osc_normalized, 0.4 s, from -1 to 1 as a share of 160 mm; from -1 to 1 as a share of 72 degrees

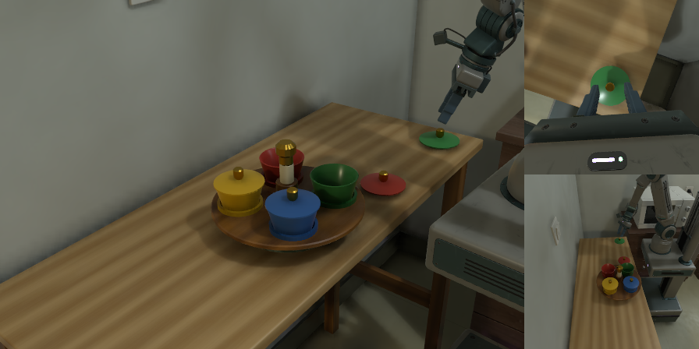R 351 -157 72, 33 16 -93, 47 -88 1, 40. Camera -190 932 574, 63 -61 -48, -71 -70 -5

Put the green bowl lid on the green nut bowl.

[-0.005, 0.017, -0.089, 0.007, 0.002, -0.007, 0.27]
